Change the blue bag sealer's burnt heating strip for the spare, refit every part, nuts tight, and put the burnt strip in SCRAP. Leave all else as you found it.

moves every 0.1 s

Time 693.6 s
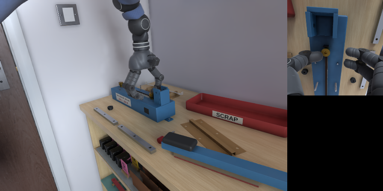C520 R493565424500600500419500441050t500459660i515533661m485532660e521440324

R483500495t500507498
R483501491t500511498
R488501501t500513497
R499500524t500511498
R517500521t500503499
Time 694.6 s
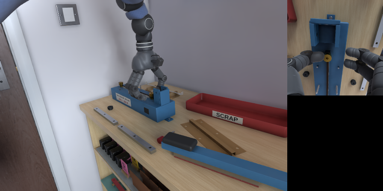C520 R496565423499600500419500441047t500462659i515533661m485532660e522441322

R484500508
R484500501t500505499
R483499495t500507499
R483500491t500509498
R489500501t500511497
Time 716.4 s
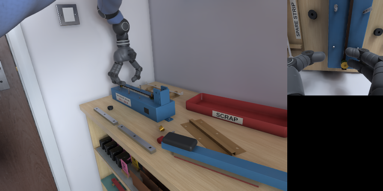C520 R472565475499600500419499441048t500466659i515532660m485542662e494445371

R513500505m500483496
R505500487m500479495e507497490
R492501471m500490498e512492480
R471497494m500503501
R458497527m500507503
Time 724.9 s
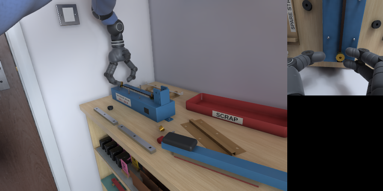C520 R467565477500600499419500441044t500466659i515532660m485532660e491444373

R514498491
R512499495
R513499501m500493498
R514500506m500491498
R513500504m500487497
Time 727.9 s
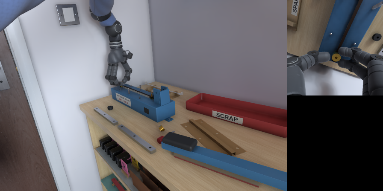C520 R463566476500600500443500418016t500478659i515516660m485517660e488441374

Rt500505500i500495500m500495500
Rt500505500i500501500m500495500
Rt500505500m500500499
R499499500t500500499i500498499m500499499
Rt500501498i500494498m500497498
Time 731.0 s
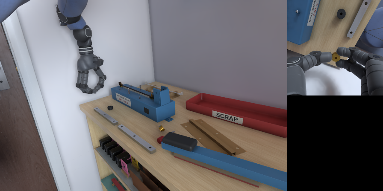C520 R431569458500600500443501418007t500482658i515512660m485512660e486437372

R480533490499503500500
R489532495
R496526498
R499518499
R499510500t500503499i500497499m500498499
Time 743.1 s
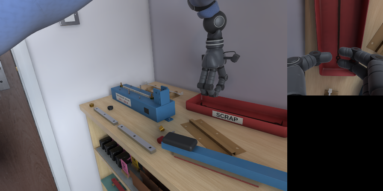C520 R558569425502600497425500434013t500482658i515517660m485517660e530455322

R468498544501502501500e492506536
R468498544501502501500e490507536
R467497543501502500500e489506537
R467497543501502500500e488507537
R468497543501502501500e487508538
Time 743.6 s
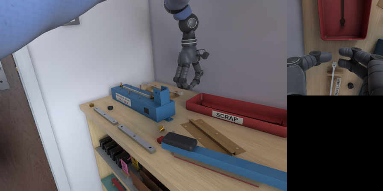C520 R540568448501600498422499437013t500482658i515517660m485517660e523456342

R468499543501502501500e485509538
R468499543501502500500e483509538
R469499543501502500500e482510538
R470501540501502500500e482511536
R476506532501502500500e486513529
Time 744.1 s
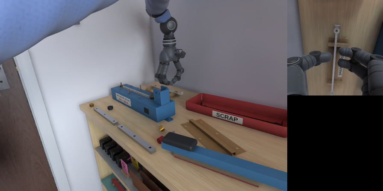C520 R523569471500600499420499440013t500482658i515517660m485517660e512460362

R483509522e491513520
R492505511e497510510
R496501503501500500500e500505504
R499499500
hold
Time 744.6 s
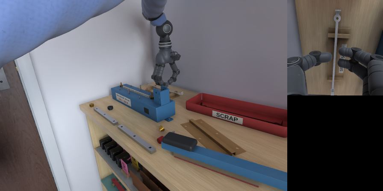C520 R520572475500600500419500441013t500482658i515517660m485517660e510462367

hold
hold
R499499499
hold
hold
hold
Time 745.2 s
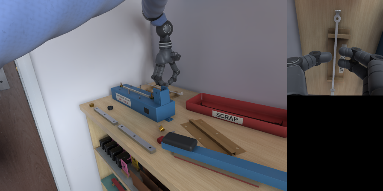C520 R520572475499600500420500441013t500482658i515517660m485517660e510463366

R498511500
R499521500
R499519500
R499508500
R498502500
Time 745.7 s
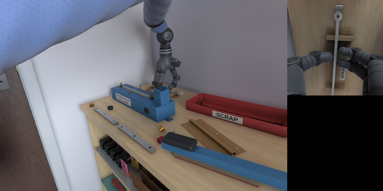C520 R520579475499600500420500441013t500482658i515517660m485517660e512467367

hold
hold
Rt500506500i500495500m500495500
hold
Ri500495500m500495500
Rt500504500i500495500m500495500
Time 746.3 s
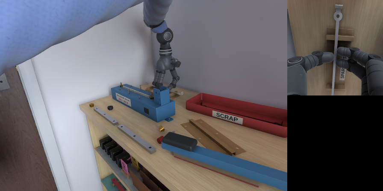C520 R520579475499600500420500441003t500487658i515513660m485513660e512467367

Rt500503500i500495500m500495500
Rt500500501i500495500m500495500
R499498500t500500499i500499499m500499499
R499496500t500502498i500499499m500500499
R499492500i500501499
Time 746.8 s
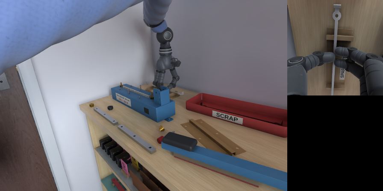C520 R520579475499600500420500441000t500488658i515509660m485509660e512467367

R499488500t500503499i500498499m500498499
R499486500
R498484500
R498486500
R499492500
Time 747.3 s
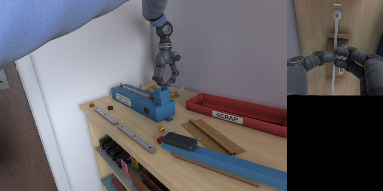C520 R520572475500600500420500441000t500489658i515509660m485509660e510463366

hold
hold
hold
R497487499
R493475496e491480498
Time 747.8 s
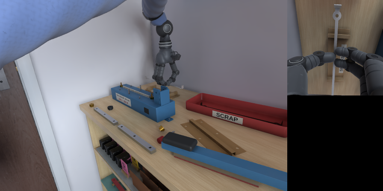C520 R520570474499600500420500441000t500489658i515509660m485509660e510462366

R483472486e492470488
R472476477e500474479
R466483471e508483474
R464489468e511489473
R462493467499501501500e511492474
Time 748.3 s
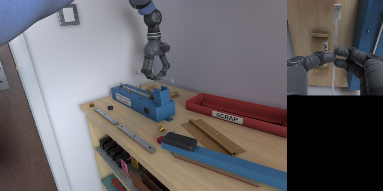C520 R506559461500600501420501441000t500489658i515509660m485509660e512448353

R462493468e510493476
R462496469e509496479
R464500470e509499481
R473507477
R483512487
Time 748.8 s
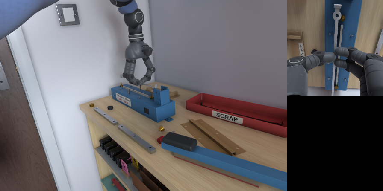C520 R488559444500600501419501441000t500489658i515509660m485509660e516445342

R492511495
hold
hold
hold
R498500500
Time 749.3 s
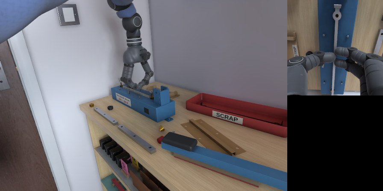C520 R487562443500600500419500441000t500489658i515509660m485509660e517447342

R498502500500501499500
R498505500
R499507500
R499505500
hold
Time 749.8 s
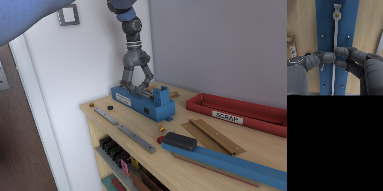C520 R487565443500600500419500442000t500489658i515509660m485509660e518448342

hold
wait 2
R499501500
R499503501
R499503501
R499503500t500502499
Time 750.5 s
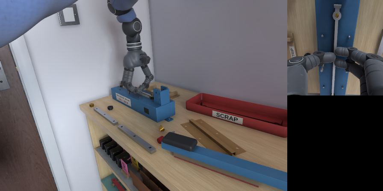C520 R487566443500600500419500442000t500489658i515509660m485509660e518449343

Rt500501500i500499500m500499500
Rt500499500i500501500m500501500
Rt500497500i500502500m500503500
Rt500496500i500504500m500504500
Rt500494500i500507500m500507500
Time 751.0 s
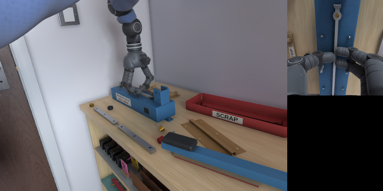C520 R487567443500600500419500442002t500487658i515511660m485511660e519450343

Rt500495500i500507500m500506500
Rt500496500
hold
hold
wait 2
R498497500
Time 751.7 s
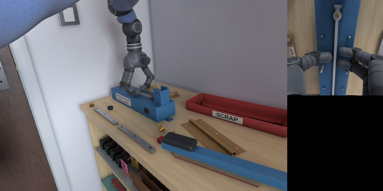C520 R487567443500600500419500442013t500481658i515517660m485517660e519450343

R497492501499499500500
R491479502
R482468505500498500500t500496500i500504500m500504500e483475502
R468476509500495500500e479476510
R454491512500492500500m500504500e482490520
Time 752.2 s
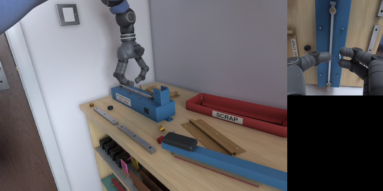C520 R479557445500600500421500439019t500479658i515520660m485520660e512441345

R450504513500492500500e486501526
R450508513500492500500e486504527
R450510513500492501500e485506529
R449511513500492501500e485507529
R450513513501493500500e484508530
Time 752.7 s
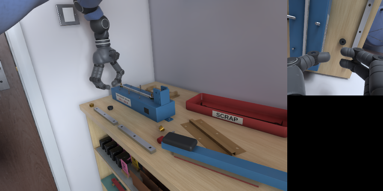C520 R452562451500600499432499427021t500478658i515521660m485522660e502441360

R451515513501493500500e483510530
R454518512500493501500e483512530
R459521511500493501500
R471523507501495500500
R484523503
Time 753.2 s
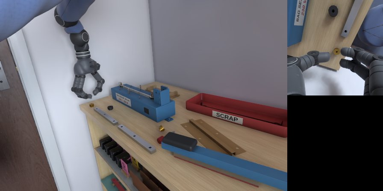C520 R429573456501600500441500419021t500478658i515521660m485522660e492447375

R494514501
R498504500500500501500
hold
hold
R500510500
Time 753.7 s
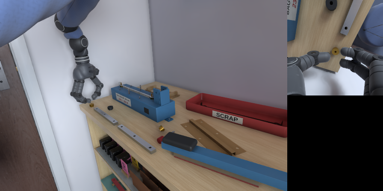C520 R427577456500600500441500419021t500478658i515521660m485522660e492450377

R501520500
R501518500
R499509500
R498503499
hold
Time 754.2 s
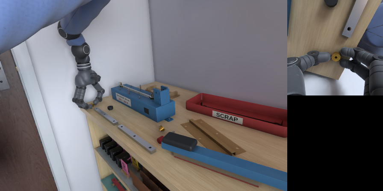C520 R428584456500600500441499419021t500478658i515521660m485522660e493455379

hold
Rt500505500i500496500m500496500
Rt500506500i500495500m500495500
Ri500495500m500495500
Rt500503500i500495500m500495500
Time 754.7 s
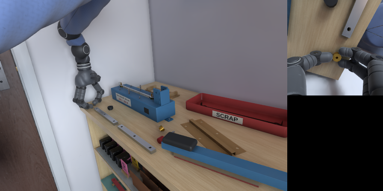C520 R428584456500600500441500419011t500483658i515517660m485517660e493455379

Rt500503500i500495500m500495500
Rt500498500i500498500m500495500
Rt500499499m500500499
Rt500502498i500499498m500499498
Ri500498498
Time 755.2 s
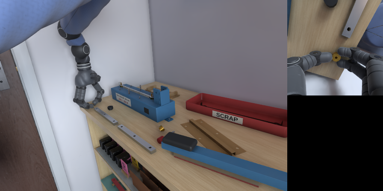C520 R428584456500600500441500419009t500483658i515514660m485515659e493455379

R499496500t500504499
R499493500m500498499
R499490500
R499488500i500497500e497491497
R499485500e497490496
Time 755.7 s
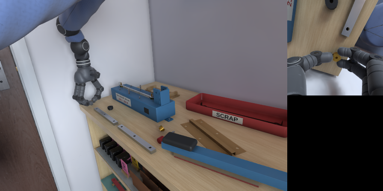C520 R428580456500600500441500419008t500484658i515514660m485515659e493452378

R499484500i500497499
R500490500
hold
R499499500
R498499500
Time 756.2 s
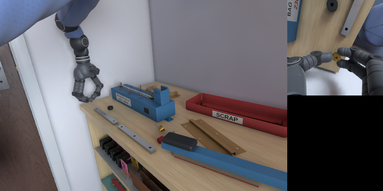C520 R428576456500600500441500419008t500484658i515514660m485515659e492450376

hold
hold
R501488501
R505478503500499500500
R515473508
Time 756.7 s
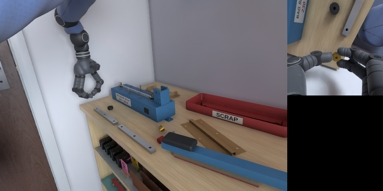C520 R430570457500600500442500419008t500484658i515514660m485515659e492447375

R526475514500498500500
R534478519500497500500
R537481520500497499500e497491496
R539484521500497499500e495492498
R538485522500497499500e495495501
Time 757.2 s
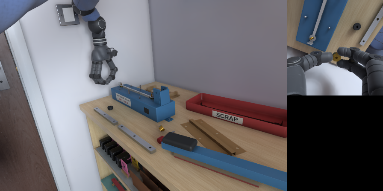C520 R449560468499600499446499416008t500484658i515514660m485515659e491441371

R538489521500497500500e497499503
R535494519
R525505514501498499500
R513514508
R504511503
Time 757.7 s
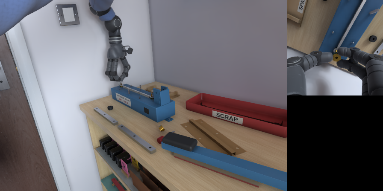C520 R463562477499600500449499414008t500484658i515514660m485515659e491443373

hold
hold
hold
R499501500
R499504500
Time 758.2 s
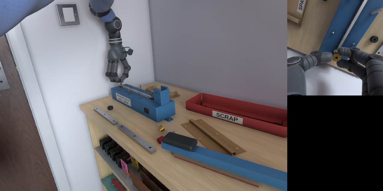C520 R463563477500600500449500414008t500484658i515514660m485515659e491444373

R499505499
R499506499
R499506500
R498506500
R498503500
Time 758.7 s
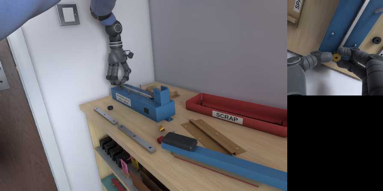C520 R463566477500600500449500414008t500484658i515514660m485514659e492446374

hold
Rt500503499i500497499m500498501
hold
Rt500502499i500498499m500499500
Rt500501499i500499499m500500499
Rt500499500i500501500m500501499
Rt500498500i500502500m500503499
Rt500496500i500504500m500504500
Rt500495500i500505500m500505500
Rt500488501i500513500m500512500
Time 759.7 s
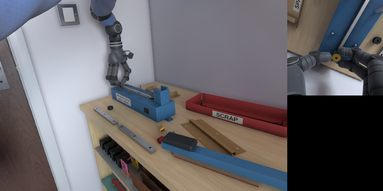C520 R463566476500600500449500414016t500480658i515517660m485518660e492446374

Rt500487500i500515500m500514500
hold
hold
R499499500500502500500t500498501
R499498500500511500500
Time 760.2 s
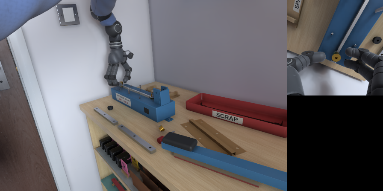C520 R463566476500600500448500414043t500467658i515532660m485532660e492447374

R498496499500521500500
R493496500500526500500
R487496500500525500500e500507505
R487497495499516499500e499503502
R490498490e503501498
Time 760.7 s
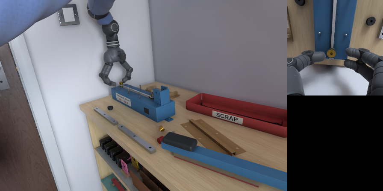C520 R459565476500600500419500441043t500466659i515532660m485532660e494449374

R496499487e507500493
R501500486t500501499
R497500485t500504498
R491500486t500505498
R486500488t500509497
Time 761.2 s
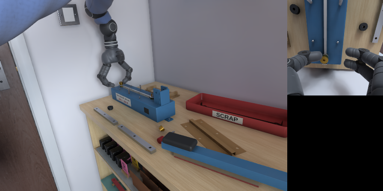C520 R459565469501600500419501442052t500458660i515532660m485532660e498448370

R487500490t500512497
R508500491t500511497
R529501496t500506499
R516500524t500499500e491505514
R489499550t500496501e468508541
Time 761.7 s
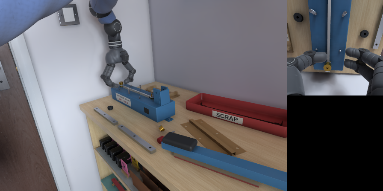C520 R464565469499600500419500441039t500471657i515532660m485532660e499449369

R479500530e478505527
R487499494t500497501e502500498
R498497478e513498485
R502499482
R497501486
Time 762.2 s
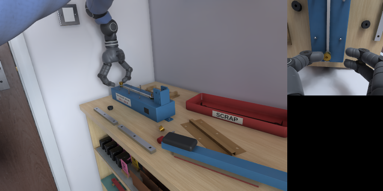C520 R460565471500600500419500441048t500462659i515532660m485532660e497449372

R490501488t500505499
R485500489t500507499
R486500491t500510498
R507500491t500509498
R528501496t500505499
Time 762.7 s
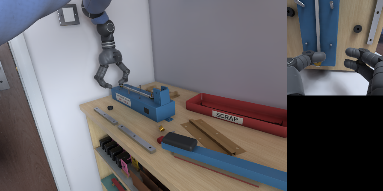C520 R459565465501600500419501441041t500468658i515532660m485532660e500448368

R516500525t500499500e491506515
R489499550t500497501e468508541
R479500531e477504528
R486499495
R497497478
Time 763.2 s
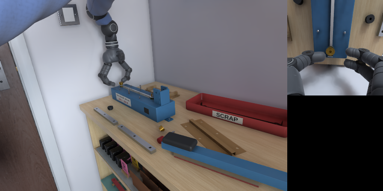C520 R458565475500600499419500441043t500466659i515532660m485532660e494449375

R502499481
R497500485
R490500488
R485500490t500507498
R486500492t500508497
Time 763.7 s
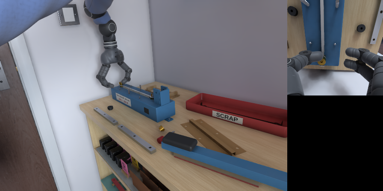C520 R458565467501600500419500442048t500461659i515532660m485532660e499448369

R507501492t500508498
R528501496t500505499
R516500524t500500501e491505514
R489499550t500497501e468508541
R479499531e477505528
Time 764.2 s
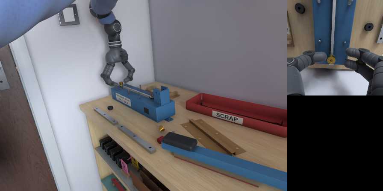C520 R461565476499600500419499441041t500468658i515532660m485532660e495450375

R486499495e501500499
R497497479e512498485
R502498482e511500488
R499500487e508501492
R494501491t500505499
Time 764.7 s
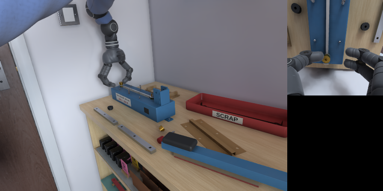C520 R460565470500600500419500441048t500462660i515532660m485532660e498449371

R493500495
Rt500507498
Rt500508498
Rt500508498
Rt500508498
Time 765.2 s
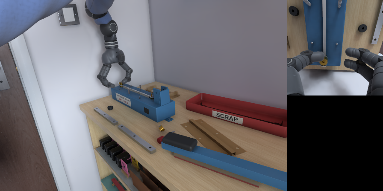C520 R460565468500600500419500442046t500464659i515532660m485532660e498449370

hold
hold
Rt500505498
R493500501
R486501496
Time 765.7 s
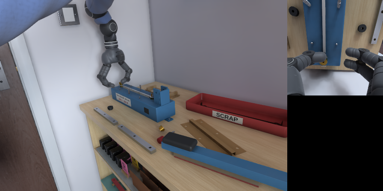C520 R459565468500600500418500442041t500469657i515532660m485532660e498449370

R489501492t500502500
R513501490t500500501
R528500499t500497502
R509499531t500496502
R485499549t500496501e468508541
